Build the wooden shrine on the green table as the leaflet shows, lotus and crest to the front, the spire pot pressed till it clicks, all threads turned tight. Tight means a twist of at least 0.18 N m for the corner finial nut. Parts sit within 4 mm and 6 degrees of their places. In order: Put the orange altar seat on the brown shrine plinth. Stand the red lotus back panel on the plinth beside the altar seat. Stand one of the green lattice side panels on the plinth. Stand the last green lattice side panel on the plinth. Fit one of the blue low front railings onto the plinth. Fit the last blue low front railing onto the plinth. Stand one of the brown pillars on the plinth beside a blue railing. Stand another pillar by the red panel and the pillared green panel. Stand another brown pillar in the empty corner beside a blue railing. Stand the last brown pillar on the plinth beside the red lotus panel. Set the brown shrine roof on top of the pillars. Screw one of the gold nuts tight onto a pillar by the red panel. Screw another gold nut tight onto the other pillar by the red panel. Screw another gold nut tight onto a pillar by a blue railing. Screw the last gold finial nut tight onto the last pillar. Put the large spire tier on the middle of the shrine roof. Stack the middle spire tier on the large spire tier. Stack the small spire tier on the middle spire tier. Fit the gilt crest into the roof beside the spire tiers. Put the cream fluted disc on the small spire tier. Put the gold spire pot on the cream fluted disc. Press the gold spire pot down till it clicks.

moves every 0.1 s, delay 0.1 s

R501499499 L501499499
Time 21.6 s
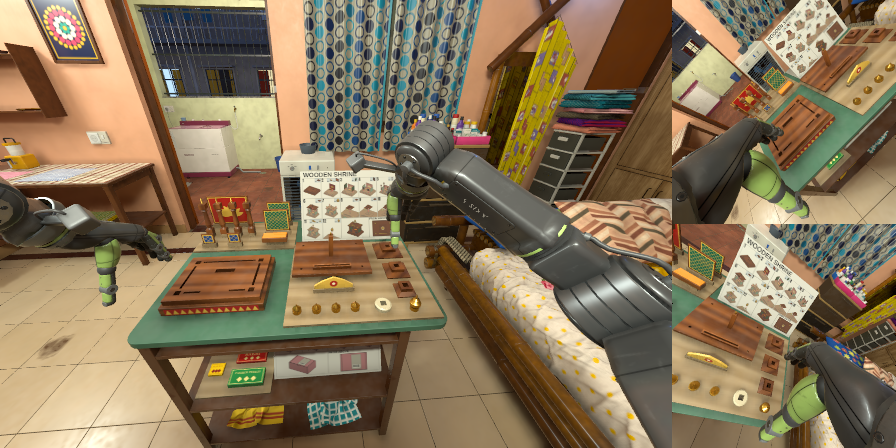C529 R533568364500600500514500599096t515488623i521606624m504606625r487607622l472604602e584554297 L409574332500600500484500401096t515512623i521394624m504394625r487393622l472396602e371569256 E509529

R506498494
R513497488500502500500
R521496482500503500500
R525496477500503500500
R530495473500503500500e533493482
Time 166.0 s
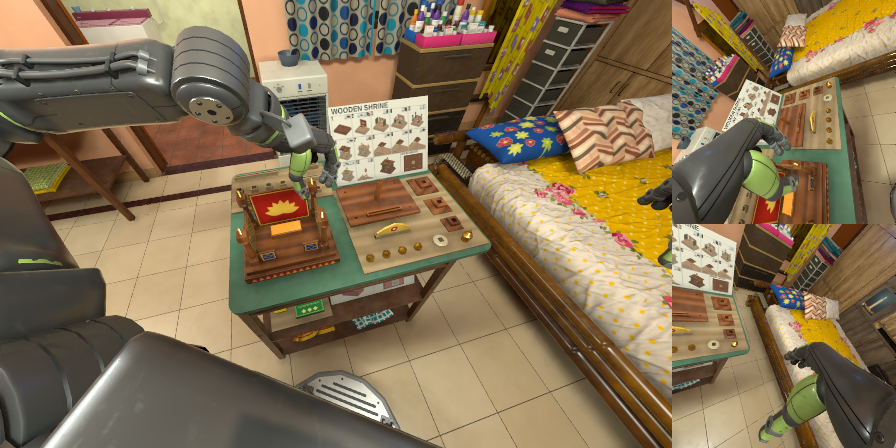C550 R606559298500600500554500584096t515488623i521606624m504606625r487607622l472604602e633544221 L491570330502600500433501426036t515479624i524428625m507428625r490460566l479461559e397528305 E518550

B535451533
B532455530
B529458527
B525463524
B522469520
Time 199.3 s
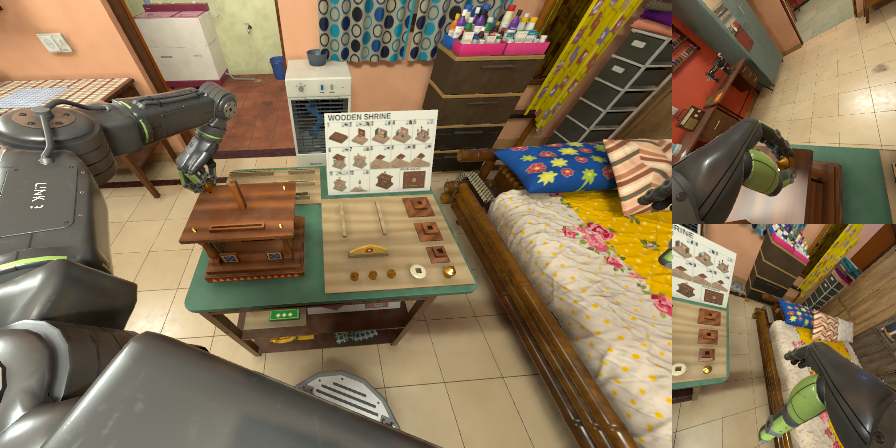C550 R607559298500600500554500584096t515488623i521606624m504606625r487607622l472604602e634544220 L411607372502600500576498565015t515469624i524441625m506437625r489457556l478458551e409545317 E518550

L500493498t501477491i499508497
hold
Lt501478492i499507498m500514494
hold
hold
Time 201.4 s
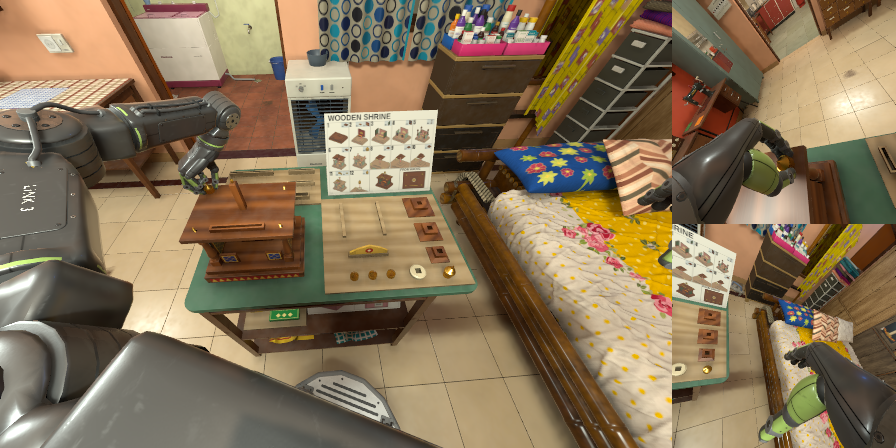C550 R606559298500600500554500584096t515488623i521606624m504606625r487607622l472604602e634545220 L410610373502600500593498536015t515469624i523441625m506437625r489457556l478458551e405545315 E518550

L501501498500560500500t501478492i499507498m499514494
L502501498500560500500
L502502498500560500500t500480493i499506498m500513494
L502502497500560500500t500481494
L501501497500557500500t499482494m501513495
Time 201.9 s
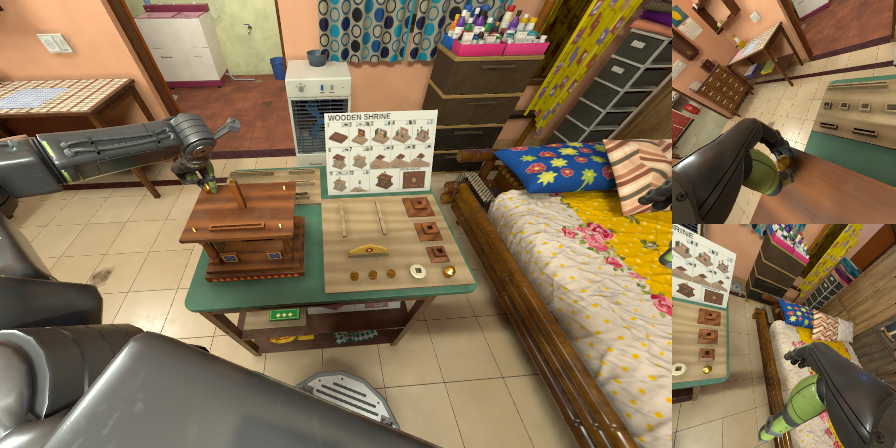C550 R607559298500600500554500584096t515488623i521606624m504606625r487607622l472604602e634544221 L411610373502600499575498434015t515469624i523441625m505437625r489457556l478458551e387545298 E518550

L500501497500553499500i499506498
L500501497500548499500
L500501497501543500500
L500501498501539500500
L499501498500538499500i499505498m499512495
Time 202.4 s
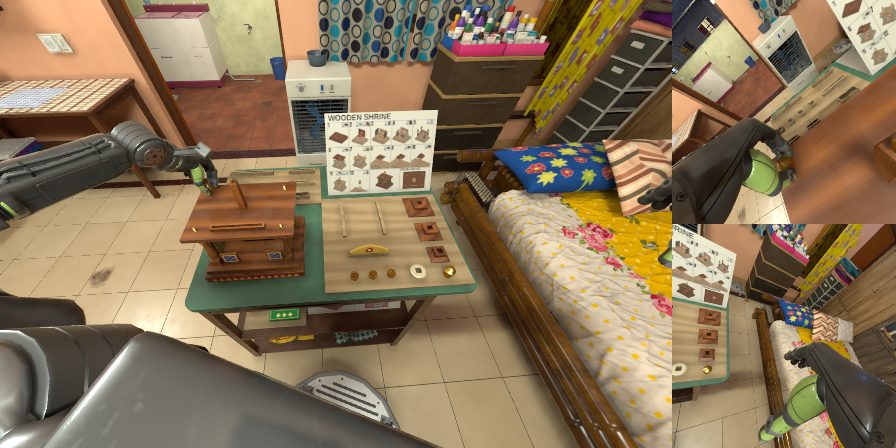C550 R607559298500600500554500584096t515488623i521606624m504606625r487607622l472604602e634544221 L411610372501600499502499400015t515469624i523441625m507437625r489457556l478458551e377552281 E518550

L499502498500537499500
L499502498500537500500
L499501498500538500500t500480493i499506498m499513495
L499501498500540499500t500478492
L499501498500542499500i499507498m500514494
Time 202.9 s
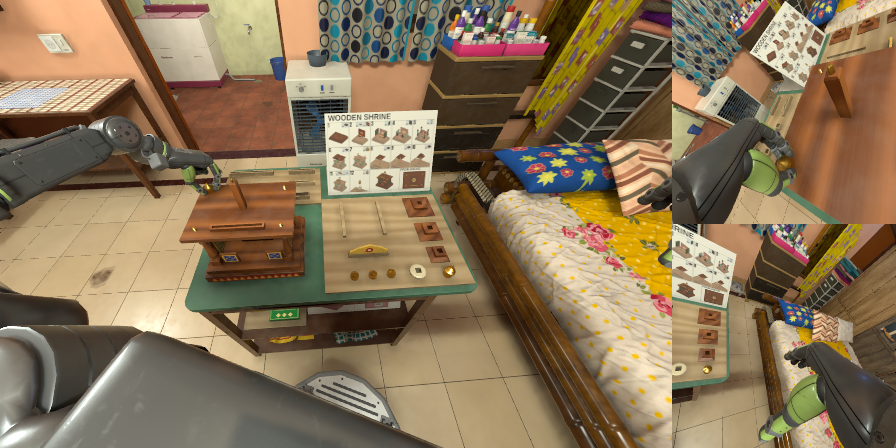C550 R607559298500600500554500584096t515488623i521606624m504606625r487607622l472604602e634544221 L411609372501600500433500426015t515469624i523441625m506437625r489457556l478458551e378552283 E518550

L499501499500544500500t500477492
L499502499500550500500
L499502499500556500500t499478492
L499501499500557500500t499479493m499513495
L499501500499555500500t499481493i499505498m499512495
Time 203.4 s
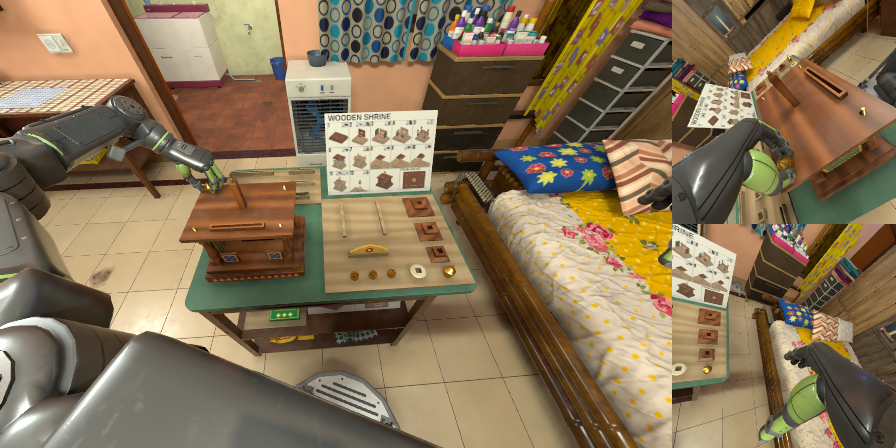C550 R607559298500600500554500584096t515488623i521606624m504606625r487607622l472604602e634544221 L410609372501600502400501506015t515469624i524441625m507437625r489457556l478458551e390550302 E518550

L500501499499539500500t499481494
L501501498499518500500t499482494
Lt499480493m499513494
hold
Lt499478492i498507498m499514494
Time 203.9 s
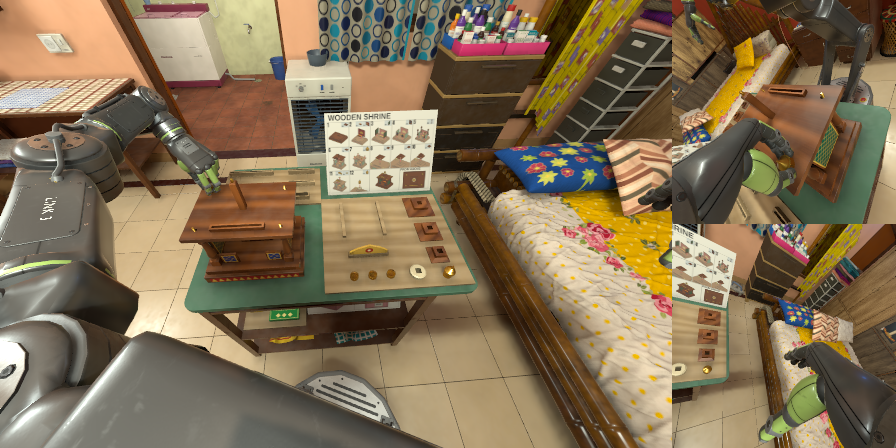C550 R606559298500600500554500584096t515488623i521606624m504606625r487607622l472604602e634544220 L410610372502600501413501549015t515469624i524441625m506437625r489457556l478458551e406553316 E518550

hold
Lt500485496i499505499m500509497
L501501499500499500500t500497499i500501499m500502499
L500501499500498500500t500502500i501498500m500499500
L499501499500498500500t500503500i500496500m500496500
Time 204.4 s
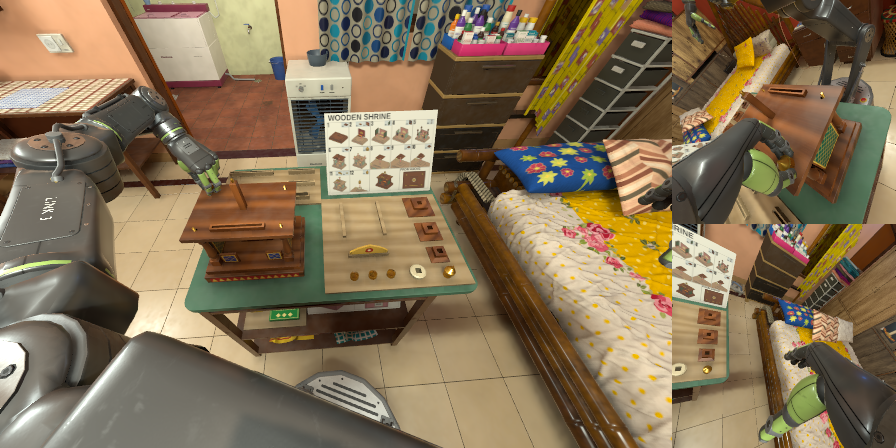C550 R607559298500600500554500584096t515488623i521606624m504606625r487607622l472604602e634544220 L410610372502600501412501548017t515470624i524441625m506437625r489457556l478458551e406553316 E518550

L499500499500491500500t500506500i500491500m500493500r500501501l500500501
L500498499500471501500t500510500i500488500m500490500r500502504l500501504
Re500500500 L500496498500453500500t499510500m500494500r500501503l500501503e451491457
L499495498501445499500m500496500r500501506l501502505e451491450
L500496498501444499500t500501500m500500501l501500503
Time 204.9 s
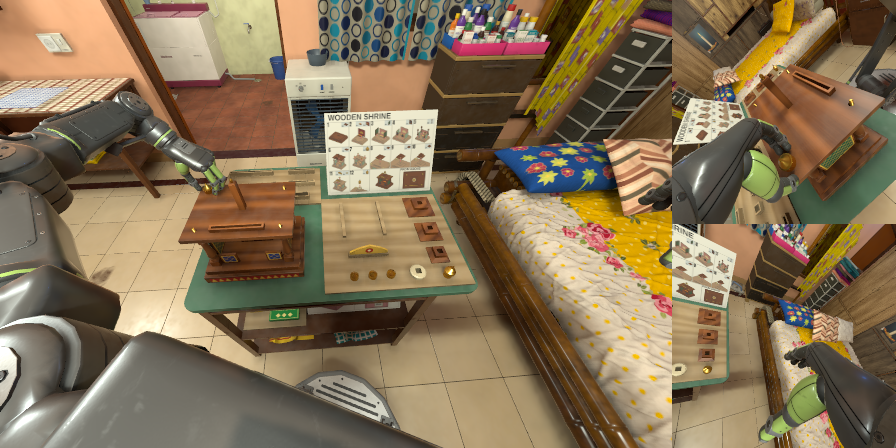C550 R606559297500600500554500584096t515488623i521606624m504606625r487607622l472604602e634544220 L410609372501600500400501501038t515481624i524428625m506427625r490458559l478459554e394551306 E518550

L502496499501447499500t500498500m500501500r500500504l500500503
L502496500501451499500m500501500r500500502l500500502
L502497500501456500500r500500502
L501497499501460500500l501500501
L501497499501462499500l501500501
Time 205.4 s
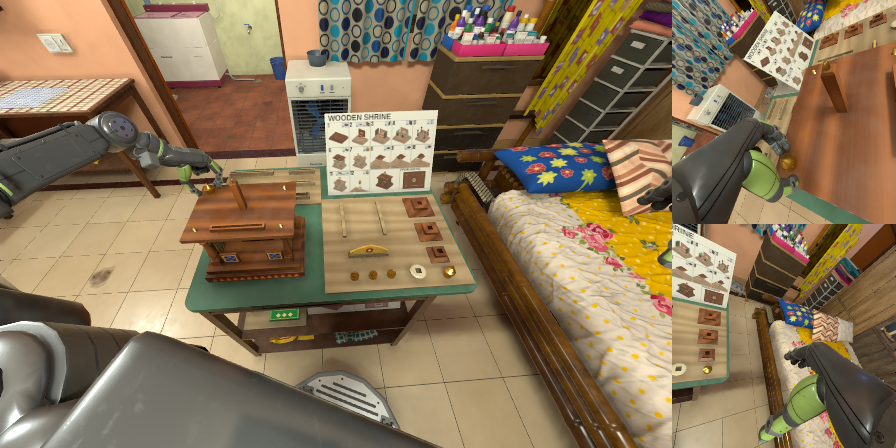C550 R607559298500600500554500584096t515488623i521606624m504606625r487607622l472604602e634544221 L410609372501600499432500427038t515480624i524427625m506427625r490459564l478460558e379552284 E518550

L501498499500462499500r500501501
L501498499500462500500
L500498499500462500500l500501501
L500498499501459500500
L501499500501456500500
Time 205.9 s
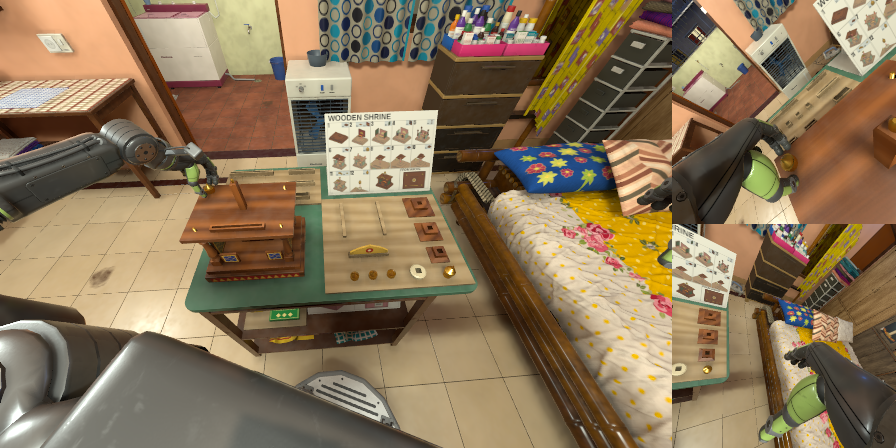C550 R607559298500600500554500584096t515488623i521606624m504606625r487607622l472604602e634544221 L410608372502600499494499400037t515479624i524427625m506427625r490460566l479461559e376553279 E518550

L501498500500453500500
L500499500499449500500e518491534
L499499500500445501500
L500499500500443501500e530489543
L500500498499443501500
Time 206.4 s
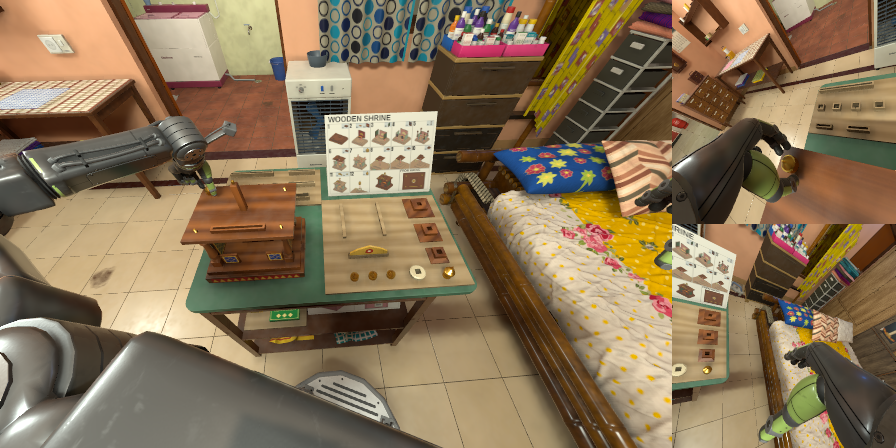C550 R607560298500600500554500584096t515488623i521606624m504606625r487607622l472604602e634545220 L410610372503600500581498441037t515479624i524427625m506427625r490460566l478461560e383551293 E518550

L499497498499443501500
L500498498499443500500e536497535
L500499498499443500500
L500499499499443500500
L500502498499444500500e537499525
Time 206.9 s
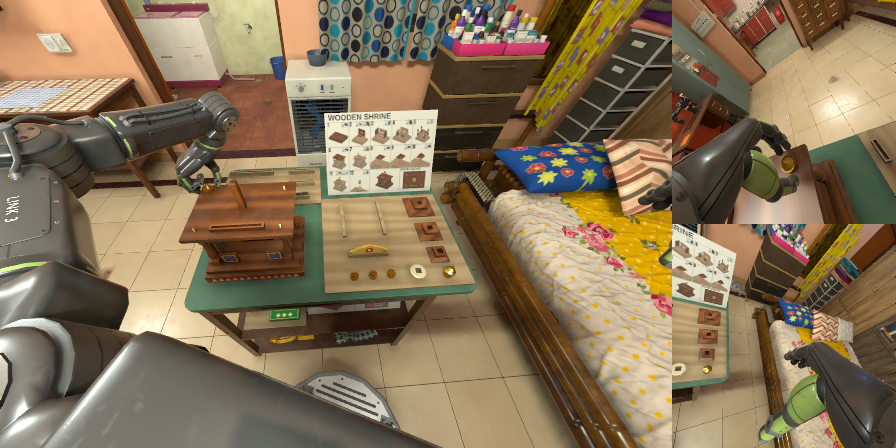C550 R607559298500600500554500584096t515488623i521606624m504606625r487607622l472604602e634544220 L410609372502600500591498541037t515479624i524427625m506427625r490460566l478461560e401548312 E518550

L501502498499452500500
L501498499501474500500
L500499498500493500500
hold
hold
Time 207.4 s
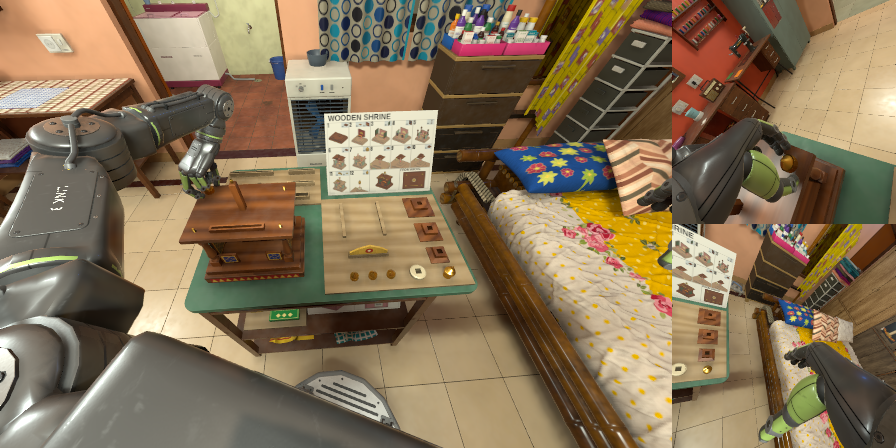C550 R606559297500600500554500584096t515488623i521606624m504606625r487607622l472604602e634544220 L411610371502600500557499582037t515479624i524427625m506427625r490460566l478461560e412549319 E518550

Lt500491500i500508500m500509500
Lt500489500i500511500m500511500
Lt500493500i500508500m500504500
Lt500495499i499501500m500501499l501500499
L499499498t501488496i499502498m500504497r500499498l501499498
